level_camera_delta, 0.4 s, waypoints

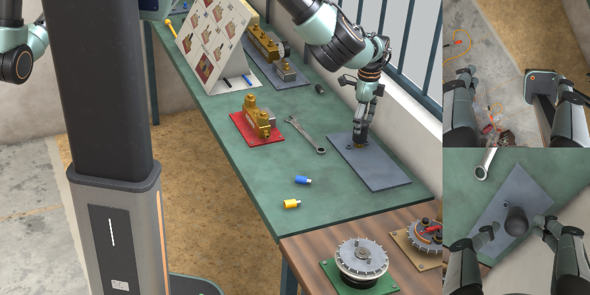R 381 957 1417, 0 100 0, 47 0 88, 54, tips 0 -36 145, 12 35 146, -12 35 146. L -418 848 1616, -2 97 26, 96 8 -25, 126, tips 0 75 145, 12 -74 147, -12 -74 147. Base. Camera 1043, -1 59 81, 100 1 0

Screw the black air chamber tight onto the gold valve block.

R500507500500500500501t500500500i500500500m500500500 L500500500500500500500
